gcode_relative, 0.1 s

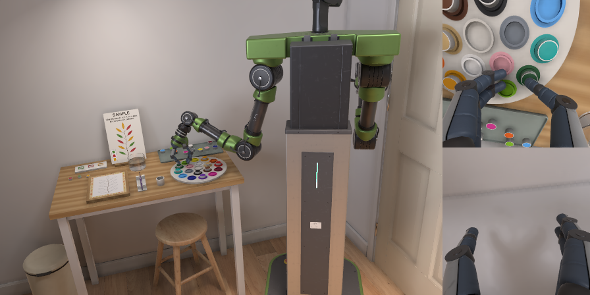R 617 -225 1155, 99 0 -12, 12 -1 99, 126, tips 0 -75 146, 12 74 147, -12 74 147. L 177 680 844, 3 -3 -100, -52 86 -4, 30, tips 0 23 144, 12 -24 146, -12 -25 147. Base. Camera -1658 30 1746, 89 21 -40, 20 -98 -7

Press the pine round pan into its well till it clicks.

T1 G91 G1 X0.6 Y0.2 Z-0.3
T2 G91 G1 X2.6 Y1.2 Z10.0 A0.0 B0.0 C0.0 S56.0
T2 M100 (thumb) 0.0 2.1 -0.3
